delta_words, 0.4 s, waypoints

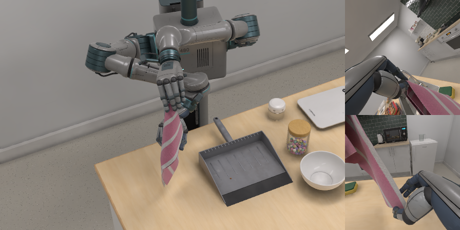R -65 1351 1307, 8 71 -70, -99 -1 -13, 34, tips 15 23 122, 21 72 123, 4 71 123, -12 72 119, -28 72 107. L -64 1107 1231, 15 80 -59, 13 57 81, 0, tips 17 -46 122, 22 -59 122, 3 -47 123, -12 -48 120, -28 -50 106. Camera 1466, -3 68 73, 100 5 0

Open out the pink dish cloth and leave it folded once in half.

R right 0 close 12t500506500i500494500m500492500r500492500l500491500 L right 0t501479489i499511498m502506497r500500500l500500500
